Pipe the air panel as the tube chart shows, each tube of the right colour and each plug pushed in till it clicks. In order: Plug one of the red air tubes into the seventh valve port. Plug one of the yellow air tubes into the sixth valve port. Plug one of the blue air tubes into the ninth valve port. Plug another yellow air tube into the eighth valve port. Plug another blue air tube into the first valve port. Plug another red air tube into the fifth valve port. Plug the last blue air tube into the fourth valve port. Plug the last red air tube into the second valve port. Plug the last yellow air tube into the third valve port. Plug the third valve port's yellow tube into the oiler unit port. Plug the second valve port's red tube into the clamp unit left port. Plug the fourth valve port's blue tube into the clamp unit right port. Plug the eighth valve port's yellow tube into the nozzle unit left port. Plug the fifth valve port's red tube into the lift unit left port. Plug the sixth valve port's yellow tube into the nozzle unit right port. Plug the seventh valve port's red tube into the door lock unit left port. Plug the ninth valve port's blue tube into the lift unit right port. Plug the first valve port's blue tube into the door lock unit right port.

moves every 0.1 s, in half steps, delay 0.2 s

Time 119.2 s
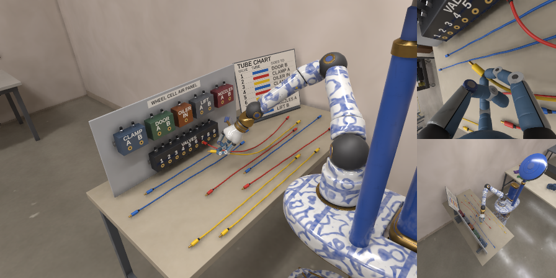C531 R499682520436577508576564490015t500528602i508500642m491500642e608590507

R493498514500534498500e497512510
R491496521500538498500e505530524
R489496519500538500500e495524520
R489498517500538500500e483518513
R487498519500538498500e473514510
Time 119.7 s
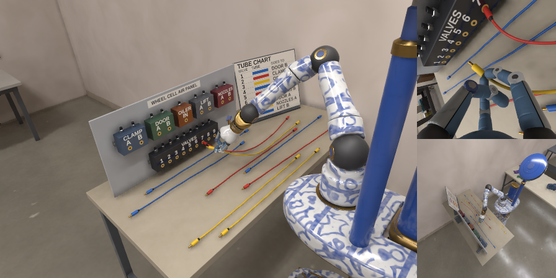C531 R496681525444578528569563464015t500528602i508500642m491500642e597583502

R485502521500536498500e464514506
R478510527500532498500
R468520536500524500500
R464524538500514500500
R470524532500506500500
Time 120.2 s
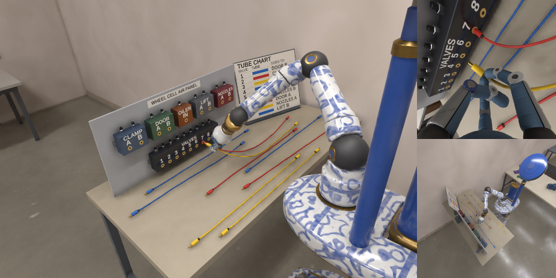C531 R491683533456578543556562445015t500528602i508500642m491500642e587588505

R481516521
hold
hold
hold
hold
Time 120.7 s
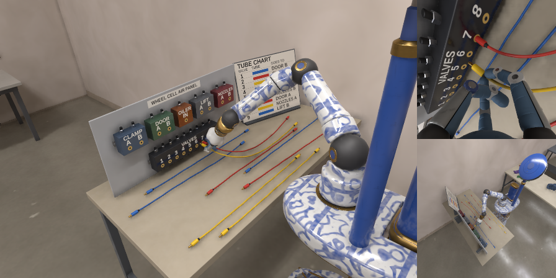C531 R487687538457579544555562444015t500528602i508500642m491500642e583593507

R488514507494506494500
R479528515489512489500
R475526520489510491500
R479516517494506494500
R489506511
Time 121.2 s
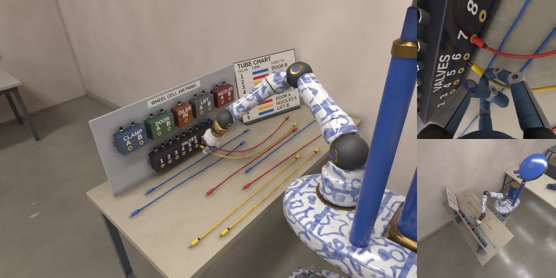C531 R483691540464583542555555437015t500528602i509500642m491500642e577597508

hold
R498498500500500500500
R500498500
hold
hold
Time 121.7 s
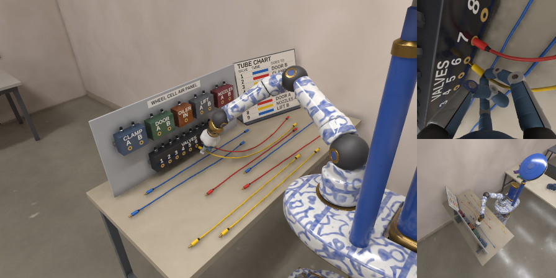C531 R482692542465584541555554436015t500528602i509500642m491500642e575599508

hold
R500498502
R498500506
R494500508
R492500506
R494498506
R494498508
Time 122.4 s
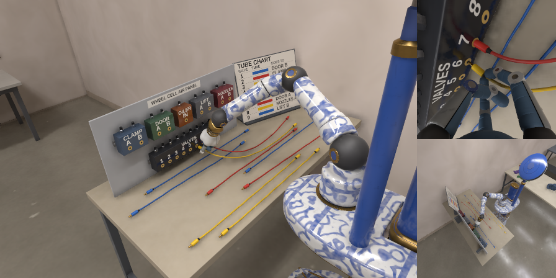C531 R481692543465584541555554436015t500528602i509500642m491500642e574600508

R491496511
R485494515
R481494519
R479494521500500500500
R479494523
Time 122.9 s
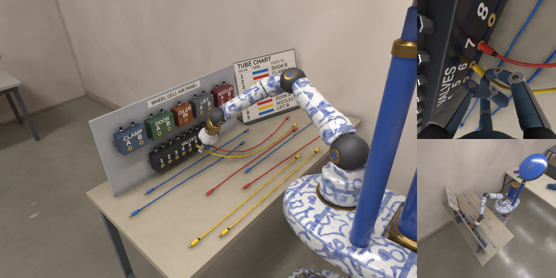C531 R479691545466584541555554436015t500528602i508503643m491504643e572602509

R479498521
R485500515
hold
R496504504t500500498
R506504494
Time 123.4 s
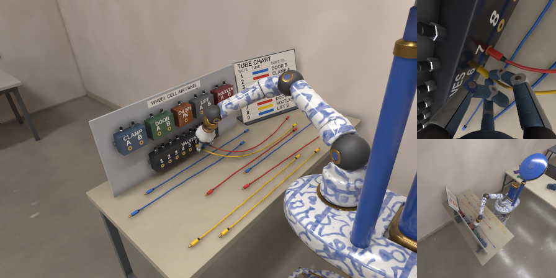C531 R477690548466585541555553435020t500528602i509509644m492511644e571603509

R511508487e512496503
R513510485
R509506489
R506502494
hold
